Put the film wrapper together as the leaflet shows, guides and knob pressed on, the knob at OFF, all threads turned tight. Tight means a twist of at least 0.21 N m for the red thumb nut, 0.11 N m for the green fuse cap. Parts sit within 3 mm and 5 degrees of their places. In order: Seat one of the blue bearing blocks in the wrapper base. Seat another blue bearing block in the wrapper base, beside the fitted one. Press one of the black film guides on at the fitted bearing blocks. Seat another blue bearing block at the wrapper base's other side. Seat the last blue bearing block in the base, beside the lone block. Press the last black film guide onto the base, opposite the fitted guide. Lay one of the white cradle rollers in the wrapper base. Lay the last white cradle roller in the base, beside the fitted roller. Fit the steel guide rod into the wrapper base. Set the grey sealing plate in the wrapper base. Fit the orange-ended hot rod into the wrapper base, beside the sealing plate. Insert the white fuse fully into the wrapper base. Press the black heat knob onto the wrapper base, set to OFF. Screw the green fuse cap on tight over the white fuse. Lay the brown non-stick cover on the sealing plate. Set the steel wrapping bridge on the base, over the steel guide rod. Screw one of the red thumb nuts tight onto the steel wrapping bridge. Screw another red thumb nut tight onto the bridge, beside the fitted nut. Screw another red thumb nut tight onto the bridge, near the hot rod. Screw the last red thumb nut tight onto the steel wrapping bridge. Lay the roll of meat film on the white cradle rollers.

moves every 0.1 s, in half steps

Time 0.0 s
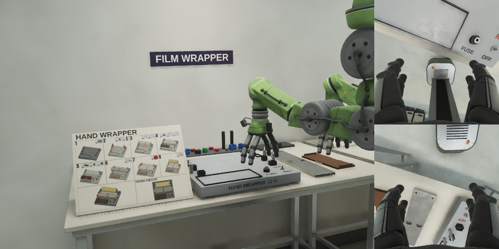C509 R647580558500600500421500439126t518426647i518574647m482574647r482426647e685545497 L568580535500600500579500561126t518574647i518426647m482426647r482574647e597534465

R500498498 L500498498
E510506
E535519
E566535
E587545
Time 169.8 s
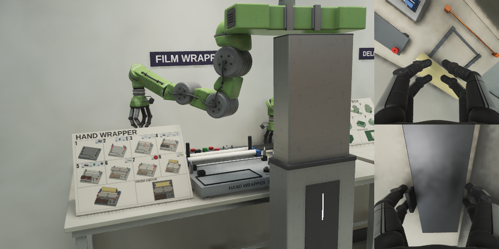C509 R630612720500600500469500595116t518434647i518566647m482566647r482435647e635538643 L443558622500600500438500421019t518517646i518483646m482483646r482517646e502518577

hold
Rr500504500
Ri500501500m500501500r500504500
Rt500496500i500501500m500501500r500504500
Rt500504502i500488502m500488502r500510502
Rt500522502i500462500m500462500r500534500
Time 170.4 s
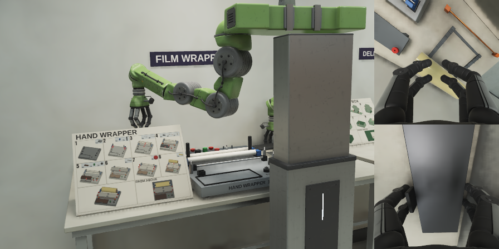C509 R630612720500600500469500595105t518440648i518561647m482561647r482441647e635538643 L443558622500600500438500421019t518517646i518483646m482483646r482517646e502518577

Rt500540498i500440491m500440491r500557491
Rt500544495i500435486m500435486r500565485
hold
R501494496
R501486496t500540496i500438488m500438488r500560488
R501476498t500536497i500443491m500443491r500555491
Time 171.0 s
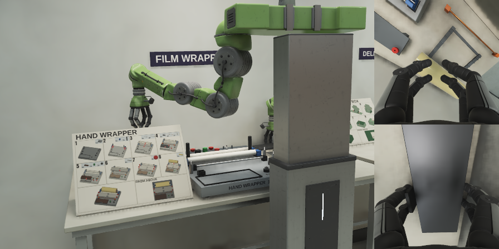C509 R631612720500600500469500595101t518442648i518559647m482559647r482443647e636539643 L443559622500600500438500421019t518517646i518483646m482483646r482517646e502518577

R500462500t500532498i500448493m500448493r500550493
R501460496t500529499i500453495m500452495r500546495
R501458496t500527500i500456497m500456497r500542497
R501468496t500525500i500459498m500459498r500540498
Rt500524500i500461498m500461498r500538498
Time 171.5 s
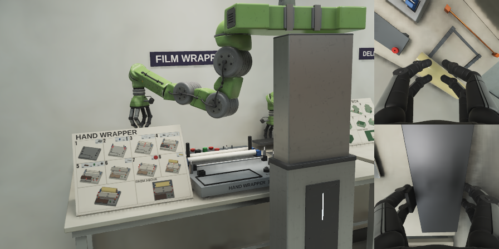C509 R630604720500600500469500595102t518442647i518559647m482560647r482442647e636540642 L443558622500600500438500421019t518517646i518483646m482483646r482517646e502518576

Rt500523500r500537498
R501494498r500539498
Rt500525500i500459498m500459498r500540497
R501490496 L501494496
R501478496r500541497e499480504 L501482496e497482503
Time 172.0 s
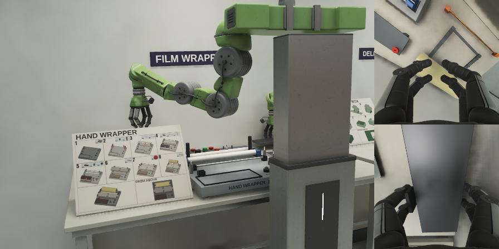C509 R630603720500600500469500595102t518442647i518559647m482560647r482442647e636540642 L443558622500600500438500421019t518517646i518483646m482483646r482517646e502518577

R501460496e499462504 L501464496e497466503
R501446496e499450504 L501450496e496454505
R501440496e499450504 L503444497e496448505
R501446496e498452506 L503450497e496454505
R501454496e498452506 L501458496e496460505
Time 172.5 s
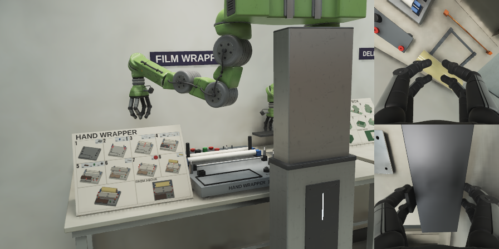C509 R631592720500600500469500595102t518442647i518559647m482560647r482442647e636529643 L444546622500600500439500421019t518517646i518483646m482483646r482517646e502507577

R499456496e499452504 L501460496e497460503
R499456497e499452504 L501460496e497460503
R501464496e499454504 L501470496e497468503
Re499470504 L501484496
hold
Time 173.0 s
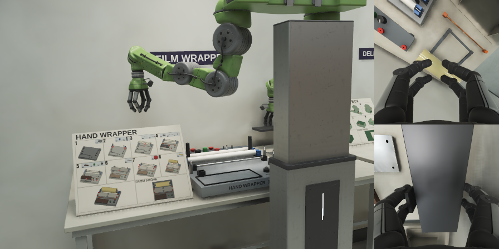C509 R630584720500600500469500595102t518442647i518559647m482560647r482442647e636519642 L443538622500600500438500421019t518517646i518483646m482483646r482517646e503498576

hold
hold
R501492498
R500490494 L501498496
R496484480
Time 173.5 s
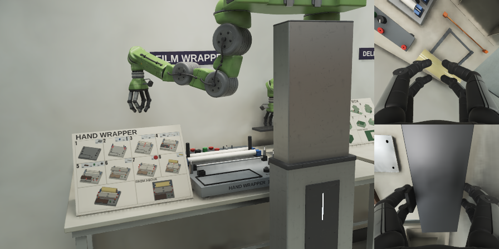C509 R630584720500600500469500595102t518442647i518559647m482560647r482442647e636520642 L443538622500600500438499421019t518517646i518483646m482483646r482517646e503498576

R491480461
R486476432
R479476409
R475476395
R475474395
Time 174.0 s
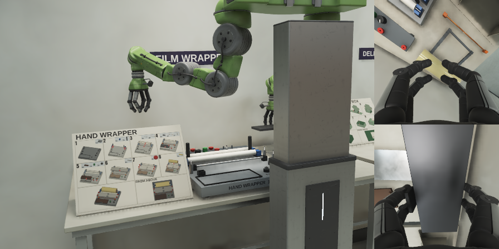C509 R626579702500600501469499595102t518442647i518559647m482560647r482442647e634535627 L443538622500600500438500421019t518517646i518483646m482483646r482517646e503498576

R475474395
R475476395
R476478398
R476478400
R476478398
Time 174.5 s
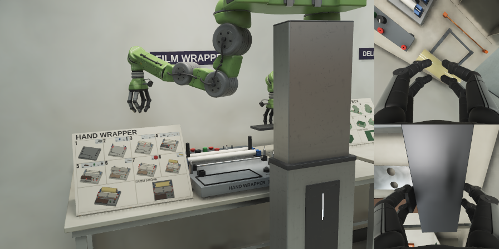C509 R619573673500600501469499595102t518442647i518559647m482560647r482442647e634539604 L443538622500600500438500421019t518517646i518483646m482483646r482517646e502498577

R477478396
R476478393
R475478395
R476478398
R479480403
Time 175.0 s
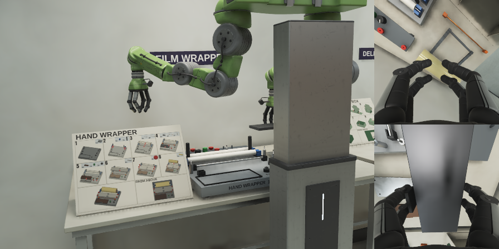C509 R612567645500600501469499595102t518442647i518559647m482560647r482442647e637534580 L443539622500600500438500421019t518517646i518483646m482483646r482517646e502498577

R483484421e523476440
R489488444
R495492471
R499498489
hold
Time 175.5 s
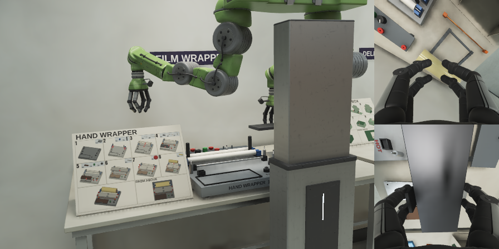C509 R609566636500600500469500595102t518442647i518559647m482560647r482442647e641531571 L443539622500600500438500421019t518517646i518483646m482483646r482517646e502498577

hold
hold
hold
hold
R503496497
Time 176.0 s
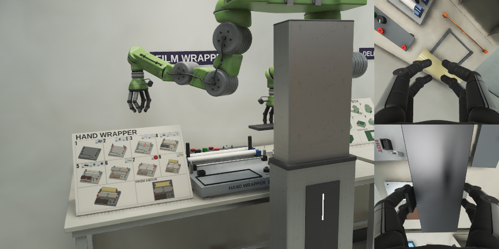C509 R609566636500600500469500595102t518442647i518559647m482560647r482442647e641531571 L443538622500600500438500421019t518517646i518483646m482483646r482517646e502498577

hold
hold
hold
Rt500526500i500458497m500458497 B498503500
B494510500
B488518500
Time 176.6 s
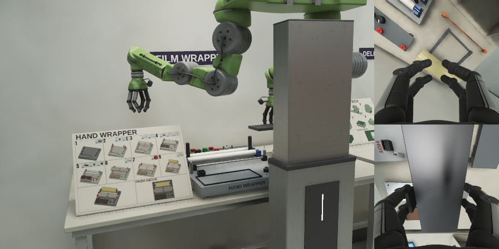C509 R608566634500600499469501595102t518442647i518559647m482560647r482442647e640531569 L442538621499600499438499421019t518517646i518483646m482483646r482517646e501498575

B483526500
R493492489503502499500 B478533501
B474539501
B471545501
B468550500
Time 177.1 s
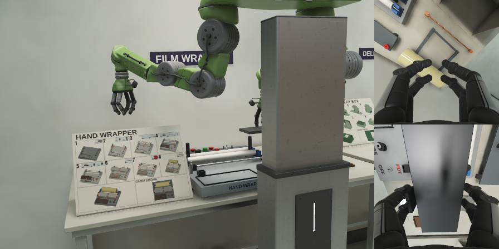C509 R592566615500600500470500595102t518442647i518559647m482560647r482442647e626531552 L426538600499600500439500421019t518517646i518483646m482483646r482517646e487498558

B465553500
R501498498 B463556500
B462558501
B461559501
B461559501
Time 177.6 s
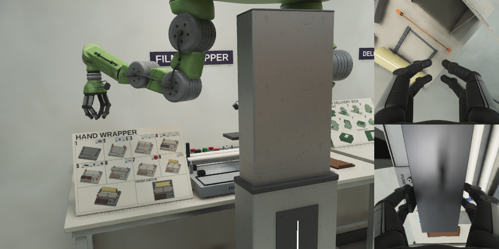C509 R569566586500600500470500595102t518442647i518559647m482560647r482442647e604531524 L403538572500600500439500421019t518517646i518483646m482483646r482517646e465498530

B462558501
B464556501
B466553500
B469549500
B472543501
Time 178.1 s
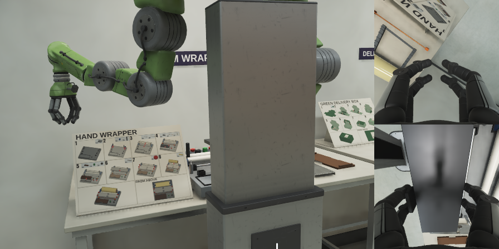C509 R547566560501600500470500595102t518442647i518559647m482560647r482442647e582531498 L381539545500600500439500421019t518517646i518483646m482483646r482517646e443498503

B475537501
L506496500500500500500 B480530500
B485523500
B490516500
B494508500
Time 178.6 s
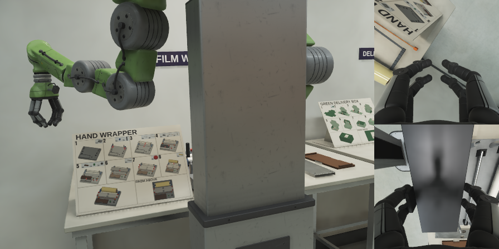C509 R538566547501600501469500595102t518442647i518559647m482560647r482442647e570531484 L372538532500600500439500421019t518517646i518483646m482483646r482517646e432498489

hold
hold
hold
hold
hold
